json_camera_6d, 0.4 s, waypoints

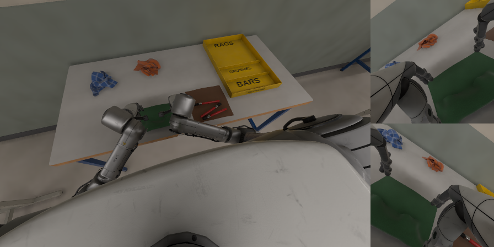R -62 -66 678, -7 45 89, -24 -87 42, 96, tips 10 -5 134, 25 106 137, 7 110 135, -11 44 72. L -233 -26 659, 6 42 90, 24 87 -42, 97, tips 10 5 134, 25 -108 136, 7 -109 135, -11 -43 72. Base. Camera 1462, 0 -44 -90
{"right": {"position": [-0.062, -0.066, 0.678], "rotation": [-0.967, 0.188, -0.169, -0.244, -0.872, 0.424], "gripper": 0.096, "thumb": [0.010, -0.005, 0.134], "index": [0.025, 0.106, 0.137], "middle": [0.007, 0.110, 0.135], "ring": [-0.011, 0.044, 0.072]}, "left": {"position": [-0.233, -0.026, 0.659], "rotation": [0.968, -0.248, 0.047, 0.245, 0.872, -0.424], "gripper": 0.097, "thumb": [0.010, 0.005, 0.134], "index": [0.025, -0.108, 0.136], "middle": [0.007, -0.109, 0.135], "ring": [-0.011, -0.043, 0.072]}, "base": [0.000, 0.000, 0.000]}

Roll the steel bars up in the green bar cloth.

{"right": {"position": [-0.068, -0.087, 0.695], "rotation": [-0.968, 0.195, -0.157, -0.244, -0.877, 0.415], "gripper": 0.069, "thumb": [0.013, 0.011, 0.134], "index": [0.025, 0.095, 0.136], "middle": [0.007, 0.092, 0.135], "ring": [-0.011, 0.044, 0.072]}, "left": {"position": [-0.241, -0.048, 0.677], "rotation": [0.968, -0.244, 0.056, 0.244, 0.874, -0.419], "gripper": 0.067, "thumb": [0.013, -0.012, 0.134], "index": [0.025, -0.092, 0.136], "middle": [0.007, -0.092, 0.135], "ring": [-0.011, -0.043, 0.072]}, "base": [0.000, 0.000, 0.000]}
